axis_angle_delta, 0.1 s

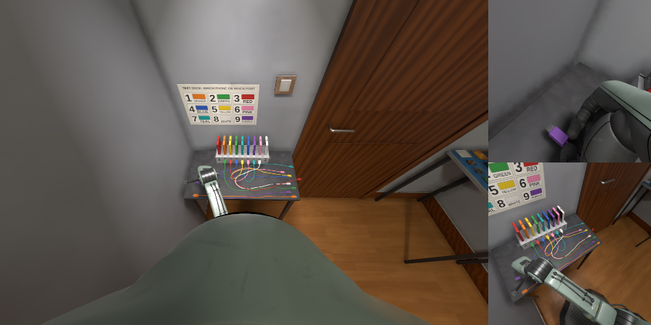R 553 258 798, -11 22 -97, 98 18 -6, 1, tips 22 41 129, 24 69 131, 8 53 81, -13 49 72. Base. Camera 102 2 1644, 58 1 -82, 2 -100 0

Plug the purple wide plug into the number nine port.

position: 2.0 0.4 0.5; rotation: 0.00 0.00 -1.00 4.0; gripper: 0.0; thumb: 0.0 0.3 -0.1; index: 0.1 -0.4 -0.2; middle: 0.0 0.0 0.0; ring: 0.0 0.0 0.0
base: 0.0 0.0 0.0
